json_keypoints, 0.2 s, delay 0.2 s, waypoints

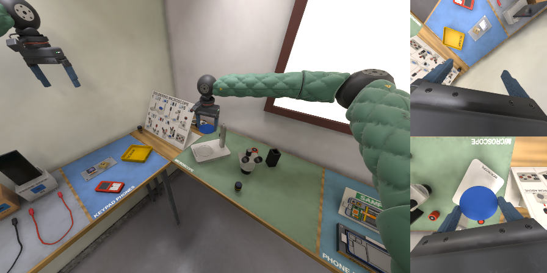R 744 1 189, -1 0 -100, 40 92 -1, 84. L 703 580 415, 0 0 -100, 0 100 0, 110. Base. Head 0 37. Camera 150 7 579, 79 0 -61, 1 -100 0
{"right": {"points": [745.0, 1.3, 309.3, 723.7, -46.8, 189.5, 765.0, 48.5, 189.0]}, "left": {"points": [703.6, 580.2, 534.6, 703.3, 645.1, 414.5, 703.3, 515.1, 414.7]}, "base": [0.0, 0.0, 0.000], "head": [0.008, 0.643]}

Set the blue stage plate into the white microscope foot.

{"right": {"points": [744.4, 10.7, 229.3, 725.8, -35.1, 109.2, 762.7, 56.8, 109.3]}, "left": {"points": [702.8, 580.0, 534.7, 702.7, 644.9, 414.7, 702.7, 514.9, 414.7]}, "base": [0.2, 0.0, 0.000], "head": [0.011, 0.643]}
